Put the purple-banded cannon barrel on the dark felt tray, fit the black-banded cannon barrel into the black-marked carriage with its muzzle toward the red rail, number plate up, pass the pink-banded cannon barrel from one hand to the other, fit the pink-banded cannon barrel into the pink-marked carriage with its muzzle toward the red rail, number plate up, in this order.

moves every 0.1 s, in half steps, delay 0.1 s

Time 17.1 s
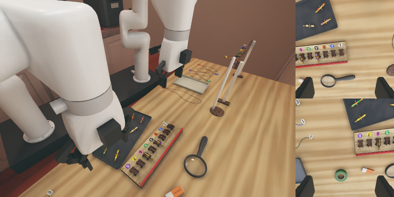C540 R481579297500600500570500571089e378505324 L527576368500600500570500571089e497498470

hold
R504504504 L504500504
R512510509498498498460 L510500508
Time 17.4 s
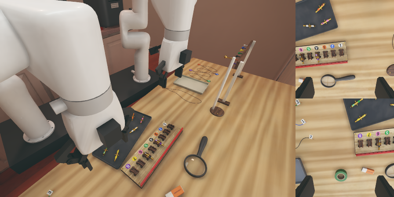C540 R481579297500600500570500571089e378505324 L526576368500600500570500571089e497498470

R527526523494496496460 L523500523
R542544538492496492460 L536500538
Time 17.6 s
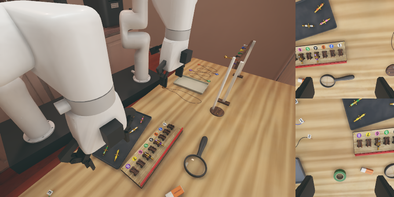C540 R482580298501600499569500572084e378505324 L528576369500600500570500572089e497498470

R556560550492496492460 L548500550
R562564553492496490461 L550500552
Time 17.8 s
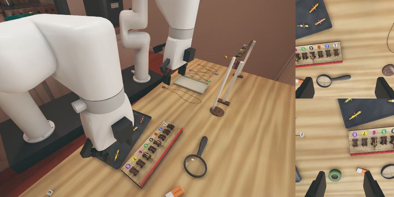C540 R487585303503600496568500573048e381505324 L532576374500600500570500572089e498498473

R564564555490496490500 L542500546
R564564557490494490500 L533500535
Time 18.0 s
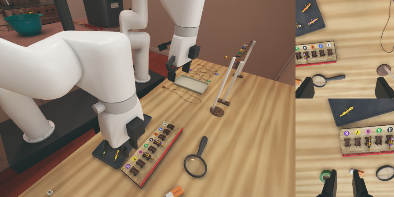C540 R493592308506600494568500574020e385505324 L537576379500600500570500572089e498498476

R564566557490494490500 L521500519
R564566555493496488500 L510502508
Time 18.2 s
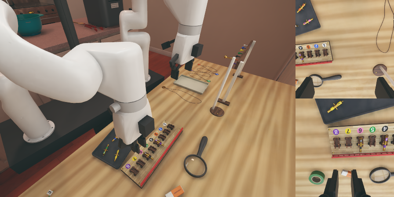C540 R499598313509599491566501575020e391506323 L540576382500600500570500571089e498498479

R566566557493496488500 L502500502
R564564557493494488500
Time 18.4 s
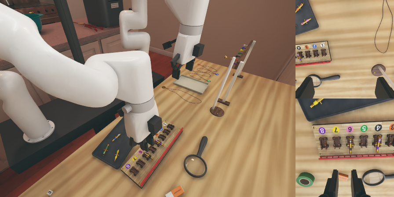C540 R506605319512599489565500576020e397509321 L541576382500600500570500572089e498498479

R562562555491494488500e566530499
R558560553491494488500e564532501
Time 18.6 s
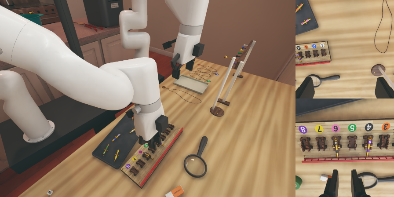C540 R512611324516598487564500577020e404512319 L541576382500600500570500572089e498498479

R546550542492496490500e550534492 L500500500
R531540525494496492500e533534481
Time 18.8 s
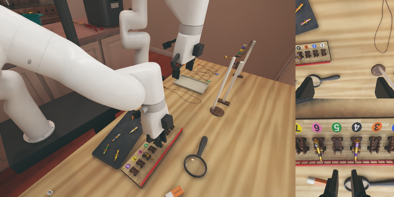C540 R518617329519597484562500578020e410515319 L541576382500600500570500572089e498498479

R518532511496498492500e519528479
R508530508e513524481
